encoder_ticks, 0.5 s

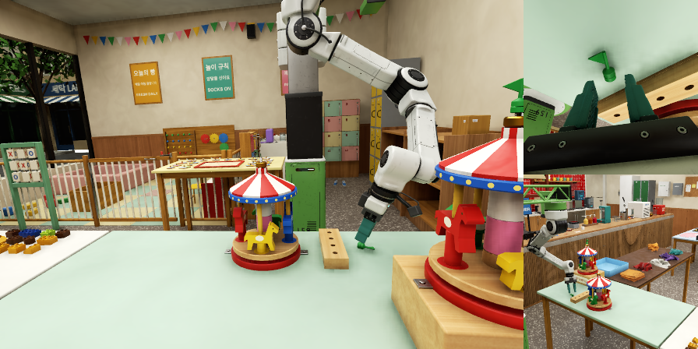R joints -91 63 132 84 -84 -57 116, 563 152 46, -16 -32 -93, 90 -45 0, 38. Torso joints 608. Base. Camera 1336 -18 382, -97 -14 -20, -13 99 -5
1016,2762,3545,3009,1095,1396,3363,38,608,0,0,2048

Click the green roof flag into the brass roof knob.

1009,2707,3528,2945,1123,1387,3401,0,610,0,0,2048
